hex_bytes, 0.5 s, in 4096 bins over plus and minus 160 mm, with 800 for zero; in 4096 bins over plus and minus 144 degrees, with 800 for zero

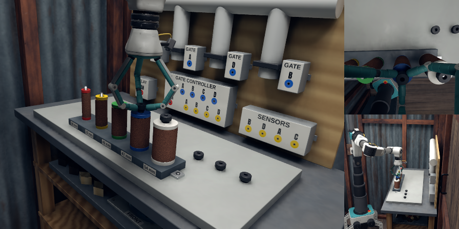R -59 223 614, -1 100 0, 26 0 -97, 21, tips 0 -15 166, 15 9 166, -15 9 166. Base. Camera 1196, 2 32 95, 100 -7 0

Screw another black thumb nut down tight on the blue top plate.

802812801802805AD3F7B8007FC80F8008008008017F3804800800800
